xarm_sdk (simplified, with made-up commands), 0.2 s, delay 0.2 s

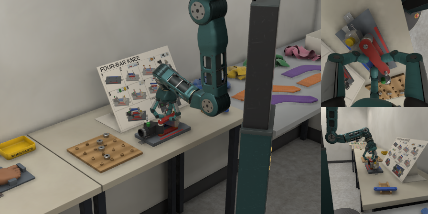R 267 -177 76, 3 0 -100, 6 100 0, 30, tips 0 -23 135, 22 13 136, -18 10 135. Base. Camera -185 1736 1052, 22 -88 -42, -97 -24 -1
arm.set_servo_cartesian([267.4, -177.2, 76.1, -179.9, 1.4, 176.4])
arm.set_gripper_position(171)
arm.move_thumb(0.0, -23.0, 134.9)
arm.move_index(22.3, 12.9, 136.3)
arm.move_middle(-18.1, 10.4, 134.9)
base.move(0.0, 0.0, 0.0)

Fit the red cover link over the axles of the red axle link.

arm.set_servo_cartesian([267.5, -177.3, 71.9, -179.9, 1.5, 176.4])
arm.set_gripper_position(85)
arm.move_thumb(0.0, -22.0, 134.5)
arm.move_index(14.0, 8.7, 132.6)
arm.move_middle(-13.8, 8.0, 132.3)
base.move(0.1, 0.0, 0.0)
